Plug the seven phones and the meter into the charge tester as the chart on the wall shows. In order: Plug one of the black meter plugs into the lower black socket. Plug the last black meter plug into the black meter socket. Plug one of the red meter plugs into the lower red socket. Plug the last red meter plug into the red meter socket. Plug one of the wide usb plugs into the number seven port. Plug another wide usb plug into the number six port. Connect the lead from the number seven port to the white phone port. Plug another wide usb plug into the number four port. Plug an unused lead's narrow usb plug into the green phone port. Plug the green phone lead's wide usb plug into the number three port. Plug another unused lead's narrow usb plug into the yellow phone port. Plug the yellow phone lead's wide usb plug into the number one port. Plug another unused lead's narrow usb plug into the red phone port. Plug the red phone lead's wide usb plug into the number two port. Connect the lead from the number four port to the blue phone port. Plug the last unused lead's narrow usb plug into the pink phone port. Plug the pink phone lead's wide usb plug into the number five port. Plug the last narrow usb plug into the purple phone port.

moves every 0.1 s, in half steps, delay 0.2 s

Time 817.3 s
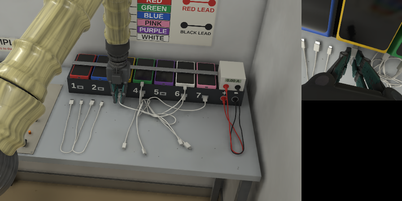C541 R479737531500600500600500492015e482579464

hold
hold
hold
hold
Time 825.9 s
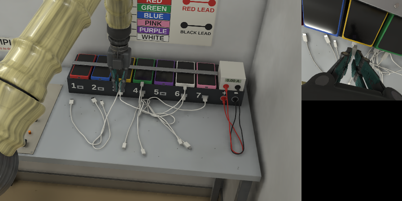C541 R479724532498600491600501492011e483574460

hold
R499498503
R499496506502500499500
R499498506
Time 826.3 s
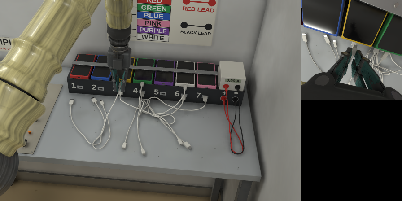C541 R479724533498600491600501492011e483574460

R499498506
R500500507
R501500509
R500500512
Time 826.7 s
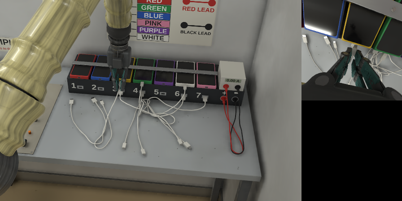C541 R479724534499600492600501492011e482574461

R501500513
R501500516
R502500518
R502500518
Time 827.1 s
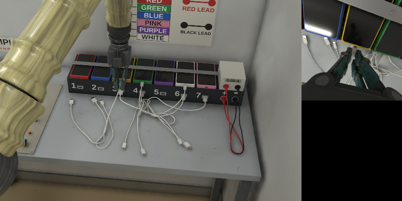C541 R479724535498600491600501492011e482575461

R502500515
R502500506
R501500497
R500500496
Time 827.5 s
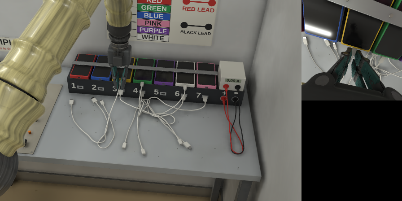C541 R479724536499600491600501492011e482575462

hold
R499500498500500500500
hold
R499500498500500500512
hold
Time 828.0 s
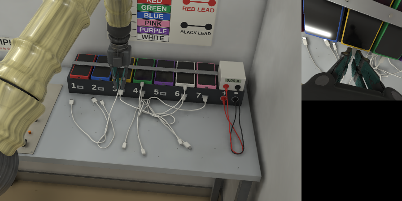C541 R479724536499600493600501492011e482575461

hold
R500498500
R500496500
R499490498
